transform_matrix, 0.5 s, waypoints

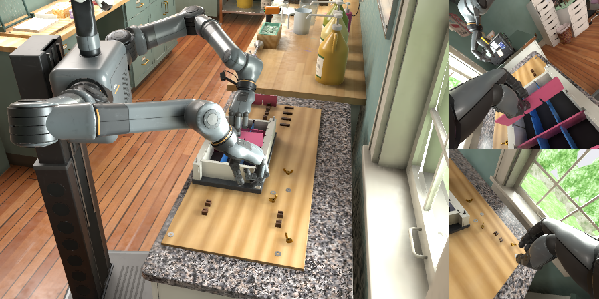R 520 -378 214, -1 0 -100, 100 10 -1, 14, tips 17 32 124, 25 62 124, 6 62 125, -13 40 67. L 495 -36 148, -2 -12 -99, 20 97 -12, 0, tips 17 -39 122, 24 -52 124, 6 -52 124, -13 -42 57. Base. Camera 474 -1245 874, -1 84 -55, 100 2 0
right matrix: -0.098 0.995 -0.006 0.520 0.995 0.098 0.003 -0.378 0.004 -0.006 -1.000 0.214; gripper: 0.014; thumb: 0.017 0.032 0.124; index: 0.025 0.062 0.124; middle: 0.006 0.062 0.125; ring: -0.013 0.040 0.067
left matrix: -0.978 0.205 -0.023 0.495 0.206 0.971 -0.117 -0.036 -0.002 -0.119 -0.993 0.148; gripper: 0.000; thumb: 0.017 -0.039 0.122; index: 0.024 -0.052 0.124; middle: 0.006 -0.052 0.124; ring: -0.013 -0.042 0.057
base: 0.000 0.000 0.000

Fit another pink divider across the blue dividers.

right matrix: -0.098 0.995 -0.006 0.520 0.995 0.098 0.003 -0.378 0.004 -0.006 -1.000 0.215; gripper: 0.015; thumb: 0.017 0.031 0.124; ring: -0.013 0.041 0.066
left matrix: -0.969 0.244 -0.041 0.493 0.247 0.964 -0.102 -0.036 0.015 -0.109 -0.994 0.141; thumb: 0.022 -0.069 0.107; index: 0.023 -0.035 0.116; middle: 0.006 -0.037 0.115
